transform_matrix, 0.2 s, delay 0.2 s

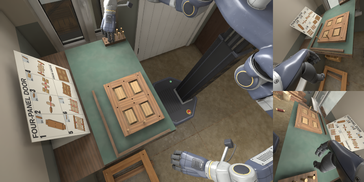R 469 -359 129, 0 1 -100, 53 85 0, 21, tips 15 29 124, 24 65 125, 7 65 125, -10 40 66, -21 39 59. L 434 384 143, 0 0 -100, -71 70 0, 45, tips 14 -17 125, 21 -78 126, 4 -77 126, -13 -78 122, -28 -80 109. Base. Camera 657 256 825, -23 -32 -92, -90 42 8
right matrix: -0.850 0.527 0.000 0.469 0.527 0.850 0.005 -0.359 0.002 0.005 -1.000 0.129; gripper: 0.021; thumb: 0.015 0.029 0.124; index: 0.024 0.065 0.125; middle: 0.007 0.065 0.125; ring: -0.010 0.040 0.066; little: -0.021 0.039 0.059
left matrix: -0.701 -0.713 0.002 0.434 -0.713 0.701 0.002 0.384 -0.003 0.000 -1.000 0.143; gripper: 0.045; thumb: 0.014 -0.017 0.125; index: 0.021 -0.078 0.126; middle: 0.004 -0.077 0.126; ring: -0.013 -0.078 0.122; little: -0.028 -0.080 0.109
base: 0.000 0.000 0.000

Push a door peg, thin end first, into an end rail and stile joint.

right matrix: -0.869 0.494 0.002 0.466 0.494 0.869 -0.003 -0.420 -0.004 -0.002 -1.000 0.110
left matrix: -0.701 -0.713 0.001 0.434 -0.713 0.701 0.002 0.384 -0.003 0.001 -1.000 0.143; ring: -0.013 -0.079 0.122; little: -0.028 -0.079 0.109
